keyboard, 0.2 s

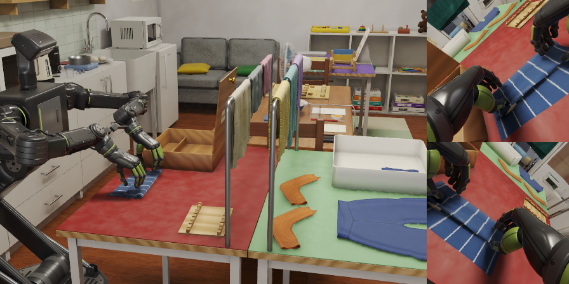R -296 707 1767, 7 99 7, 100 -7 -5, 31, tips 15 24 124, 21 70 125, 4 70 125, -13 68 122, -28 70 109. L -252 705 1921, 5 99 -9, -92 8 39, 30, tips 15 -24 124, 21 -67 125, 4 -70 125, -13 -68 122, -27 -70 109. Base. Camera 1527, 0 30 95, 100 1 0

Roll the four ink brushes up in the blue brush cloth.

R> d1 w2 q1 j1 x9 thumb 0 1 1 index 0 -5 0 middle 0 -5 0 ring 0 -3 0 little 0 -3 0 L> a4 r1 s3 e1 j1 x6 thumb 0 -2 0 index 0 2 0 middle 0 2 0 ring 0 3 0 little 0 3 0
